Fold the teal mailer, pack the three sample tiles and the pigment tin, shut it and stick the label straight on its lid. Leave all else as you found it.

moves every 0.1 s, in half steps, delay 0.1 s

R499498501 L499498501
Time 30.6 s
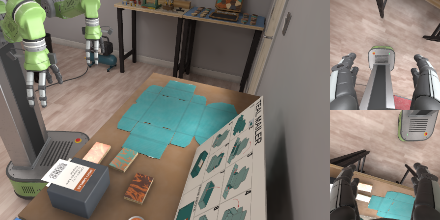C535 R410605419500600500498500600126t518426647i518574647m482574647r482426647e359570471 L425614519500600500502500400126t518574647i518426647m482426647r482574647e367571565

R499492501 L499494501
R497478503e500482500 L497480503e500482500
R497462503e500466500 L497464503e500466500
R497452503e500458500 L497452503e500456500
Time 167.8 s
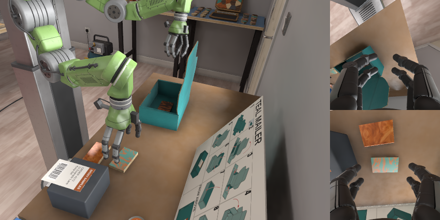C535 R478627383500600500540500592108t518438647i518562647m482562647r482438646e419585428 L521603512494598481572517567034t518525646i518475647m482476647r482525646e451562532

hold
Re497466503
R499498501
hold
R499498501
hold
R497514500t500506500i500495500m500495500r500505500
R497542500500502500500
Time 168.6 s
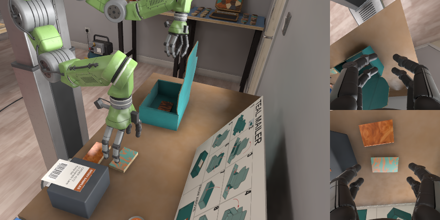C535 R478627383500600499540501592108t518438647i518562647m482562647r482438646e419585428 L521603512494598481572517567034t518525646i518475647m482476647r482525646e451562532

R497560500i500495500m500495500r500505500
R500558500i500495500m500495500r500506500
R500546500t500501500i500495500m500495500r500506500
R499530501t500501500i500495500m500495500r500506500
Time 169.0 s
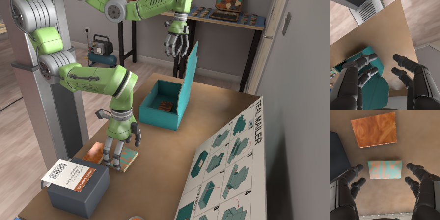C535 R478637382499600500541500591097t518443647i518556647m482556646r482444646e418587429 L521603512494598481572517567034t518525646i518475647m482476647r482525646e451562532

R497516503t500503500i500495500m500495500r500506500
R497508503t500503500i500495500m500495500r500506500
R497504500t500504500i500499500m500499500r500501500
R497504500t500504499
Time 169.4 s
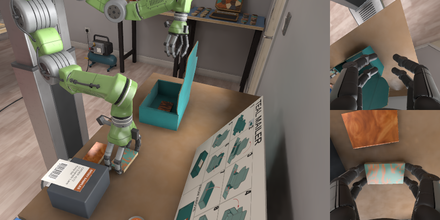C535 R478642382500600500541500591090t518446647i518552646m482552646r482448646e418588430 L521603512494598481572517567034t518525646i518475647m482476647r482525646e451562532

Rt500504500
Rt501500500i500497501m500497501r500503501
Rt500504501i500490501m500490501r500510501
Rt500509500i500482500m500482500r500517500
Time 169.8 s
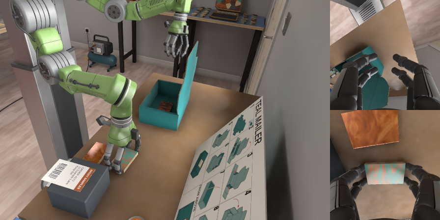C535 R478642382500600500541500591089t519448647i518552646m482552646r482448646e418588429 L521603512494598481572517567034t518525646i518475647m482476647r482525646e451562532

Rt500512500i500479499m500479499r500521499
hold
Rt500511500
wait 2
R497478500
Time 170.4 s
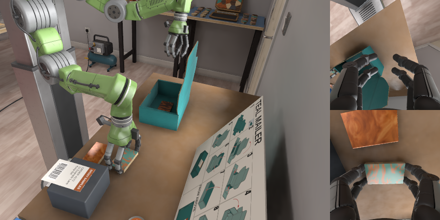C535 R478642382500600500541500591085t519449647i518550646m482551646r482450646e418588430 L521603513494598481572518567034t518525646i518475647m482476647r482525646e451563532

R497448500
R499414501
R504400510
R518408535500498500500
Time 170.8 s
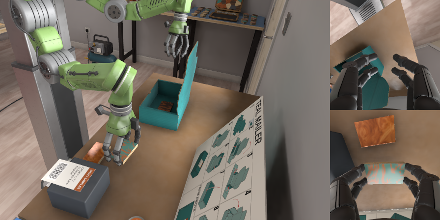C535 R478629383500600499541501591085t519449647i518550646m482550646r482450646e418586429 L521603512494598481572517567034t518525646i518475647m482476647r482525646e451562532

R535426560501496501500
R548452580501494501500
R555474591501492501500
R552488596503492500500
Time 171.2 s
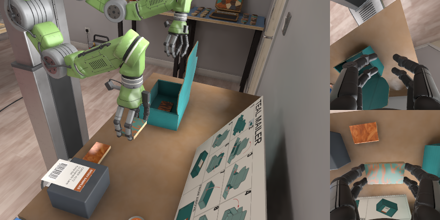C535 R486616396500600499538501593085t519449647i518550646m482550646r482450646e422582430 L521603512494598481572517567034t518525646i518475647m482476647r482525646e451562532

R549490599501494499500
R543492601501496499500
R540494604501496499500
R537498604501494499500
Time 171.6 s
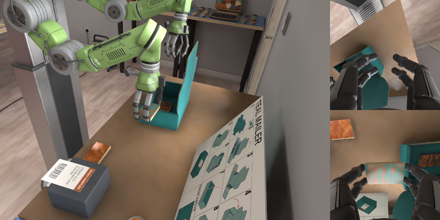C535 R496615417499600499534501594085t519449647i518550646m482550646r482450646e426580434 L521603512494598481572517567034t518525646i518475647m482476647r482525646e451562532

R537498604
R537498604501496499500
R539500602501496499500
R537506601503496500500
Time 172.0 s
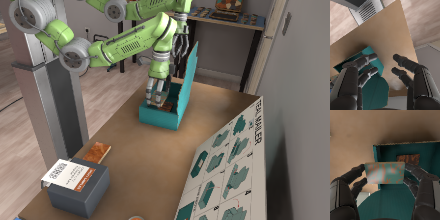C535 R505615439499600499531502595085t519449647i518550646m482550646r482450646e432580440 L521603512494598481572517567034t518525646i518475647m482476647r482525646e451562532

R535518595503496500500
R523550571
R512580540503498497500
R503584516
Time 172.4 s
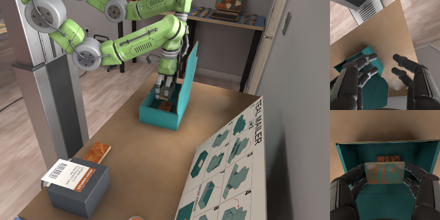C535 R511623457498600499528502596085t519449647i518550646m482550646r482450646e439581446 L521603513494598481572517567034t518525646i518475647m482476647r482525646e451562532

R500572503
R497554497
R497536497
R497516497
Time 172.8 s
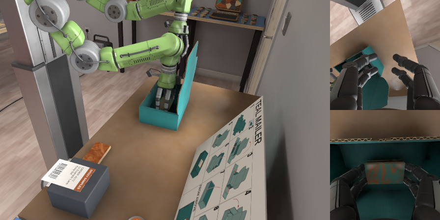C535 R512637458499600500528501596085t519449647i518550646m482550646r482450646e437584446 L521603513494598481572517567034t518525646i518475647m482476647r482525646e451562532

R497504500
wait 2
Rt500509500i500486500m500486500r500515500
R497504497t500503500i500495500m500495500r500505500
Rt500499500i500501500m500501500r500499500
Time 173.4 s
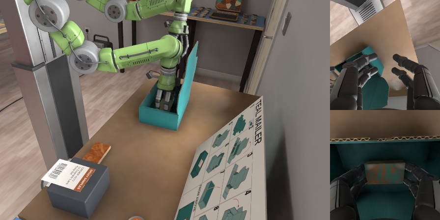C535 R512638458500600500528500596086t519449647i518551646m482551646r482449646e436584446 L521603513494598481572518567034t518525646i518475647m482476647r482525646e451562532

R497496500t500499500i500501500m500501500r500499500
R497468500t500498500i500502500m500502500r500498500
R497434497t500498500i500502500m500502500r500498500
R495408491t500494500i500506500m500506500r500495500
R487404482t500491500i500510500m500509500r500491500
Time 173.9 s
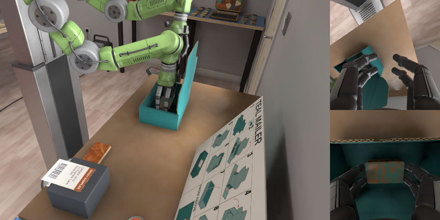C535 R512632458500600500528500596090t519447647i518553646m482553646r482447646e437584446 L521603513494598481572518567034t518525646i518475647m482476647r482525646e451562532

R471426456i500508500
R457454428m500505500
R446478411
R444490405499502501500
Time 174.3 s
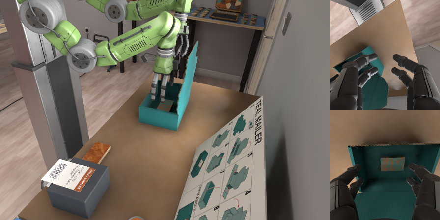C535 R506616449501600500528500596107t519438647i518561646m482561646r482439646e434582443 L521603513494598481572518567034t518525646i518475647m482476647r482525646e451562532

R442496404
R444498405
R444498405
R442498407
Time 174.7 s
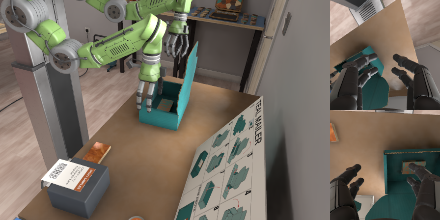C535 R495615429501600501529499596108t519438647i518562646m482562646r482438646e423581438 L521603512494598481572518567034t518525646i518475647m482476647r482525646e451562532

R438502411
R432508416
R425518423
R420526429
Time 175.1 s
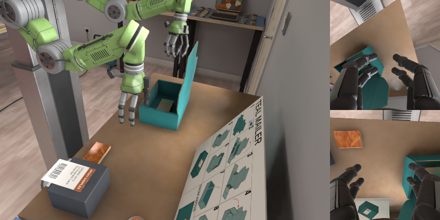C535 R482616410500600501529499596108t519438647i518562646m482562646r482438646e415581436 L521603512494598481572518567034t518525646i518475647m482476647r482525646e451562532

R417532435499502501500
R417532435
R415532436
R422530441
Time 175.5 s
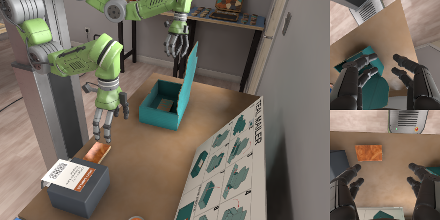C535 R465622396500600501530499596108t519438647i518562646m482562646r482438646e406584439 L521603512494598481572518567034t518525646i518475647m482476647r482525646e451562532

R451520464
R479508486
hold
hold
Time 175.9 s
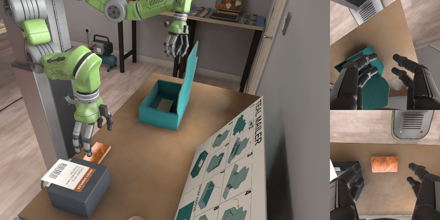C535 R455627387500600501530499596108t519438647i518562646m482562646r482438646e403585441 L521603512494598481572517567034t518525646i518475647m482476647r482525646e451562532

R519498509499486501500t500504500i500496500m500496500r500503500
R537498517500472500500t500510500i500491500m500491500r500509500
R547498519500468500500t500513500i500487500m500487500r500513500
R547498519500468500500i500487500m500487500r500513500
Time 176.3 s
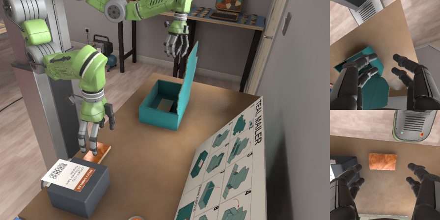C535 R459627389500600500520500598101t519442647i518558646m482559646r482441646e405585439 L521603512494598481572517567034t518525646i518475647m482476647r482525646e451562532

R547498519499466499500i500494500m500494500r500506500
R547498519500466497500t500503500i500495500m500495500r500505500
R544500519501466499500t500504500
R544498519500466500500t500497500i500493500m500493500r500507500
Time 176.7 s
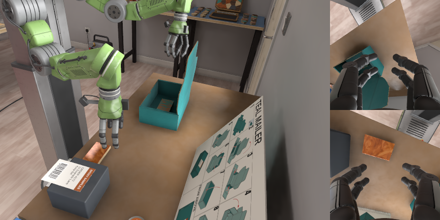C535 R470627393500600499495501600080t519451647i518547646m482548646r482452646e409584437 L521603512494598481572517567034t518525646i518475647m482476647r482525646e451563532

R546498521500468500500t500498500i500499500m500498500r500501500
R547498519501468499500t500499500i500499500r500501500
R547500519501466499500t500507500i500494500m500494500r500506500
R543498518500470497500t500504500i500501500m500501500r500499500
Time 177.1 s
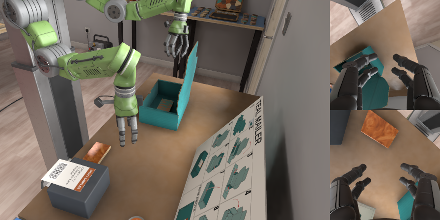C535 R480627397499600500471500596077t519451647i518544646m482544646r482456646e415583434 L521603512494598481572517567034t518525646i518475647m482476647r482525646e451563532

R526498511500482497500
R507498505
hold
R496498501500500500500
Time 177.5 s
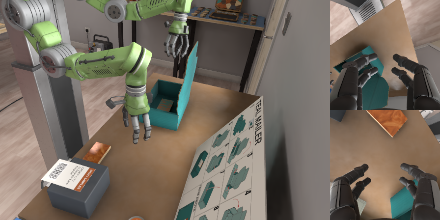C535 R486627400500600500457500590073t519455647i518544646m482544646r482456646e419582433 L521603512494598481572517567034t518525646i518475647m482476647r482525646e451562532

hold
hold
hold
hold
R499500499
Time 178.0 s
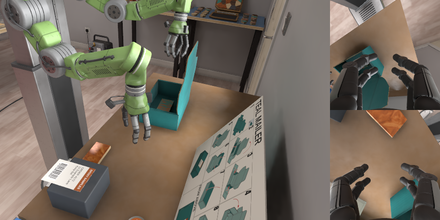C535 R486627400500600500457500590074t519455647i518544646m482544646r482455646e419582433 L521603512494598481572517567034t518525646i518475647m482476647r482525646e451562532

hold
hold
hold
R504498507500486500500t500495500i500506500m500506500r500494500
R511498515500472500500t500489500i500512500m500512500r500489500
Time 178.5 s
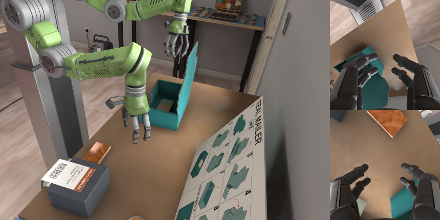C535 R486627400500600500457500590074t519455647i518544646m482544646r482455646e419582433 L521603512494598481572517567034t518525646i518475647m482476647r482525646e451562532

R513500518500466500500t500484500i500516500m500516500r500484500
R515500516500466500500i500513500m500513500r500487500
R515498516499466499500
R515498516499466499500
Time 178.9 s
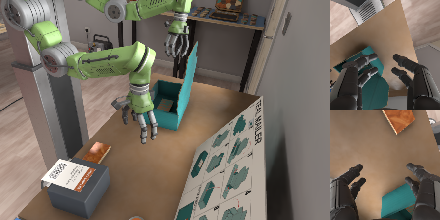C535 R489627403499600500438500578103t519440647i518559647m482559647r482441647e421582433 L521603512494598481572517567034t518525646i518475647m482476647r482525646e451562532

R513498518500468500500
R515498516501468499500
R515498516501466499500
R513498515500466500500
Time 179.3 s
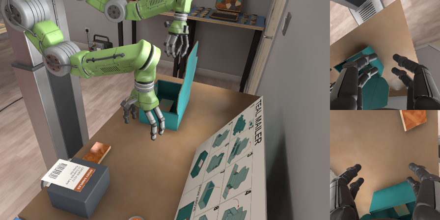C535 R492627406500600500420500560108t519438647i518562647m482562647r482438647e422581433 L521603512494598481572517567034t518525646i518475647m482476647r482525646e451562532

R513498515500468500500
R515500516500468500500
R513500518500466500500
R512498516500470500500
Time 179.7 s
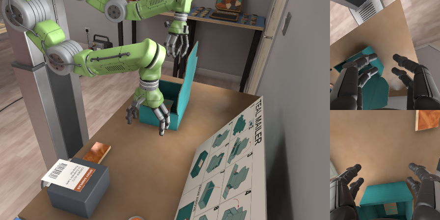C535 R496627410500600500408500539108t519438647i518562647m482562647r482438647e425580434 L521603512494598481572517567034t518525646i518475647m482476647r482525646e451562532

R507498510501482499500
hold
R497500500500498500500
hold
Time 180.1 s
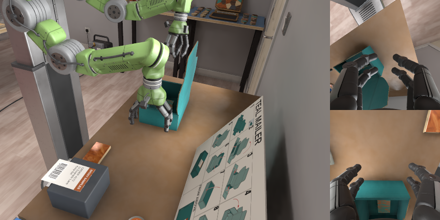C535 R498627412500600500403500525108t519438647i518562647m482562647r482438647e426579434 L521603512494598481572518567034t518525646i518475647m482476647r482525646e451562532

hold
R497528500t500505500i500497500m500497500r500503500
R496556498499502499500t500507500i500495500m500495500r500505500
R496564498t500506500i500495500m500495500
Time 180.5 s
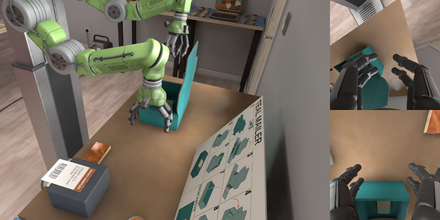C535 R498629412499600500403499524107t519439647i518561646m482561647r482438647e425580434 L521603512494598481572517567034t518525646i518475647m482476647r482525646e451562532

R497554500i500495500m500495500r500505500
R497538500i500495500m500495500r500505500
R497524500i500495500m500495500r500505500
R497512500t500501500i500494500m500495500r500505500
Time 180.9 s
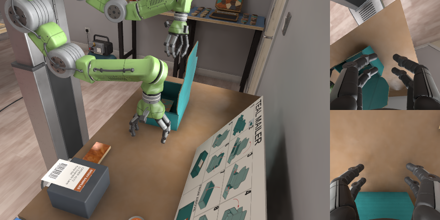C535 R498641411499600499403500525095t519445647i518555646m482555646r482445647e424583434 L521603512494598481572517567034t518525646i518475647m482476647r482525646e451562532

R497504500t500503500i500494500m500495500r500505500
Ri500494500m500494500r500506500
R497506500t500504499i500494500
Rt500504500i500494501m500494501r500506501
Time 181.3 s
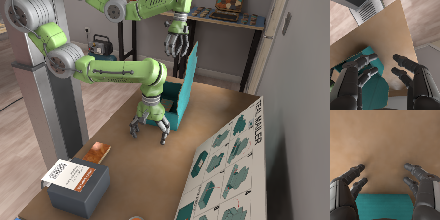C535 R497642411500600499403500525087t519447647i518550646m482552646r482448646e424583434 L521603513494598481572517567034t518525646i518475647m482476647r482525646e451562532

Ri500494501m500493501r500506501
Rt500503500
Rt500503500
Rt500503500i500495500r500505500
Rt500503500m500495500
Ri500495500r500505500
R497506500500500500500t500502500i500495500r500505500
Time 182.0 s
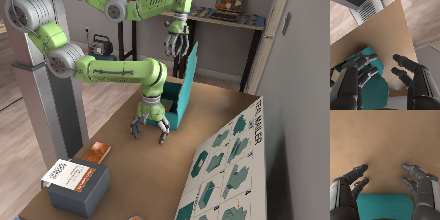C535 R498642411500600500403500525076t519454647i518546646m482549646r482452646e424583434 L521603513494598481572517567034t518525646i518475647m482476647r482525646e451563532

Rt500502500i500495500m500494500r500506500
R496506501t500503500i500495500m500494500
R496506501t500504500i500495500r500506500
Rt500504500i500494500m500494500
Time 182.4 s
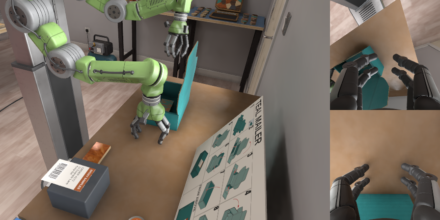C535 R498642411500600500403500525072t519457647i518544646m482546646r482454646e424583434 L521603513494598481572518567034t518525646i518475647m482476647r482525646e451563532

Rt500505500r500506500
Rt500505500m500494501r500506501
Rt500505500i500495501m500494501
Rt500505500i500495501r500506501
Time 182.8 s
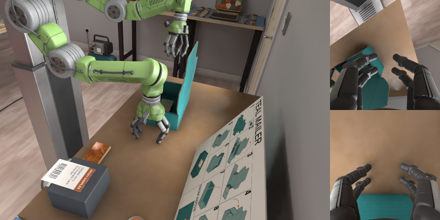C535 R498642411500600500403500525062t519463647i518541646m482544646r482457646e424583434 L521603513494598481572517567034t518525646i518475647m482476647r482525646e451563532

Rt500505500i500495500m500495500
Rt500505500i500495500m500495500r500505500
Rt500505500m500495500r500505500
R499500499t500505500i500495500m500495500r500505500
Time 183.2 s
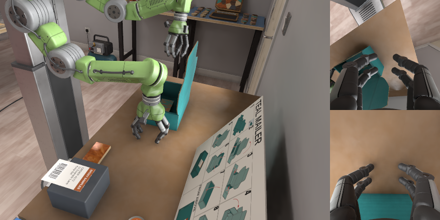C535 R498642411500600500403500525053t519469647i518537646m482541646r482459647e424583434 L521603513494598481572517567034t518525646i518475647m482476647r482525646e451563532

Rt500505500i500495500r500505500
Rt500505500i500495500m500495500r500505500
Rt500505500i500495500m500495500r500505500
Rt500505500i500495500m500495500r500505500
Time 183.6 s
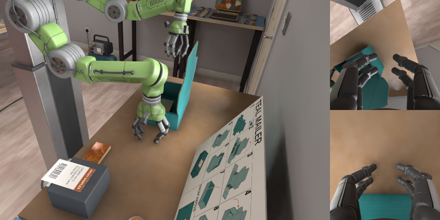C535 R498642411500600500403500525042t519475647i518533647m482537646r482462646e424583434 L521603512494598481572518567034t518525646i518475647m482476647r482525646e451563532

R497498500t500505500i500495500m500495500r500505500
Rt500505500i500495500m500495500r500505500
Rt500505500i500495500m500495500r500505500
Rt500505500i500495500m500495500r500505500
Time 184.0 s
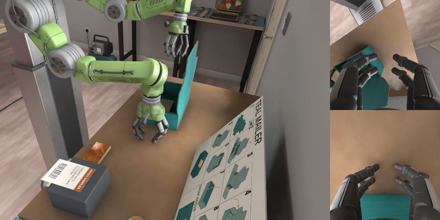C535 R498642411500600500403500525030t519481647i518527647m482531646r482468647e424583434 L521603512494598481572517567034t518525646i518475647m482476647r482525646e451562532

Rt500493500i500501500r500505500
Rt500484500i500507500m500503500r500498500
Rt500479500i500514500m500510500r500491500
Rt500480500i500517500m500516500r500485500
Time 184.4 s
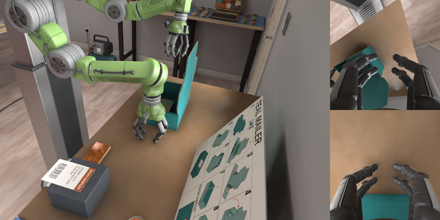C535 R498642411500600500403500525040t519473647i518528647m482529646r482471647e424583434 L521603512494598481572517567034t518525646i518475647m482476647r482525646e451562532

Rt500482500i500519500m500518500r500482500
Rt500482500i500519500m500519500r500481500
Rt500482500i500519500m500519500r500481500
Rt500486500i500515500m500515500r500485500
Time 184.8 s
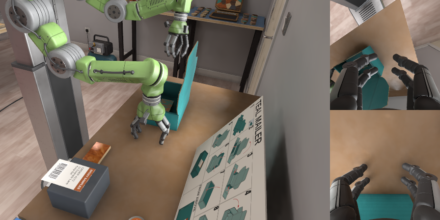C535 R498642411500600500403500525084t519450647i518550647m482550647r482451647e424583434 L521603512494598481572517567034t518525646i518475647m482476647r482525646e451562532

hold
hold
hold
hold
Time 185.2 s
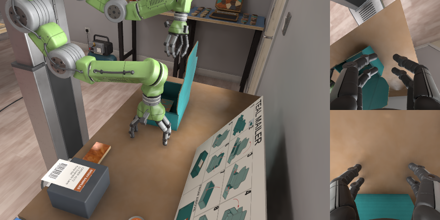C535 R498642411500600500403500525107t519439647i518561647m482561647r482439647e424583434 L521603512494598481572517567034t518525646i518475647m482476647r482525646e451562532

R499496501
R497478503
R496454504
R496438504
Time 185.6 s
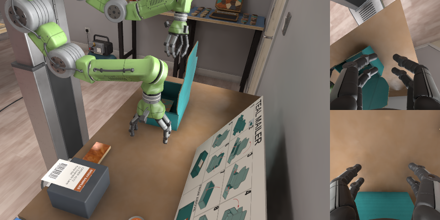C535 R498639411500600499403500525107t519439647i518562647m482562647r482439647e424583434 L521603512494598481572518567034t518525646i518475647m482476647r482525646e451562532

R497434500
R497456500
hold
R500498500
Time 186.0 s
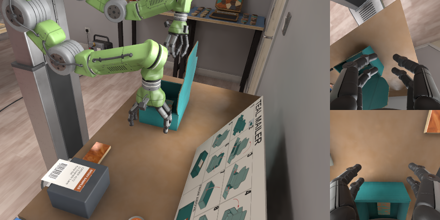C535 R497628412500600499403500525107t519439647i518562647m482562647r482439647e425580434 L521603513494598481572518567034t518525646i518475647m482476647r482525646e451562532

hold
hold
hold
hold
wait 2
